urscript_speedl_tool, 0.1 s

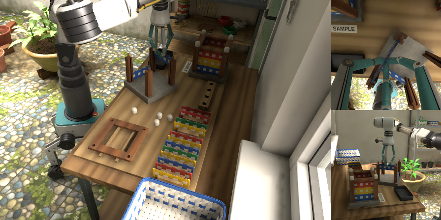R 10 540 962, 7 100 6, -73 9 -67, 0, tips 0 -9 199, 4 3 199, -4 3 199. Base. Camera 1481, 3 67 75, 100 -5 0

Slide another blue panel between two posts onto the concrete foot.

speedl(in_tool([-0.003, 0.020, 0.178, 0.00, 0.00, 0.00]), a=5)
rq_move(242)
set_thumb([0.000, 0.000, 0.000])
set_index([0.000, 0.000, 0.000])
set_middle([0.000, 0.000, 0.000])
set_base([0.000, 0.000, 0.00])
